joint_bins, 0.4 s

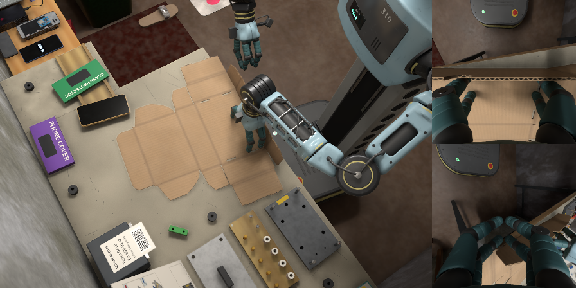R joints 74 78 -108 128 93 -37 -56, 336 -158 28, 5 59 -80, -7 81 59, 3, tips 19 -9 132, 19 10 131, -19 9 131, -19 -9 131. L joints 61 25 -80 98 63 -90 -18, 424 46 15, 1 0 -100, -3 100 0, 100, tips 19 58 131, 19 -58 131, -19 -58 131, -19 58 131. Torso joints 704. Base. Camera 745 471 1114, -18 -35 -92, -93 35 5

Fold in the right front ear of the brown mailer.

141 106 126 94 163 121 101 6 128 128 128 128 128 128 128 128 128 128 128 128 127 127 127 125 127 130 127 221 128 128 128 128 128 128 128 128 128 128 128 128 127 128 128 128
